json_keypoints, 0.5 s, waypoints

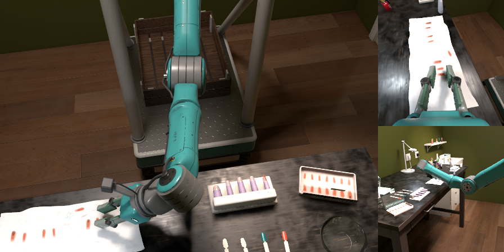R 998 -314 37, -16 -76 -63, -98 20 0, 24. Camera 1407 -162 908, -58 7 -81, 16 99 -2
{"arm": {"points": [1016.7, -222.3, 112.4, 1019.6, -318.1, 36.9, 976.5, -309.3, 36.8]}}

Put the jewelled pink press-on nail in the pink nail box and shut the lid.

{"arm": {"points": [1017.3, -223.0, 103.7, 1019.4, -318.7, 28.1, 976.6, -309.7, 28.1]}}
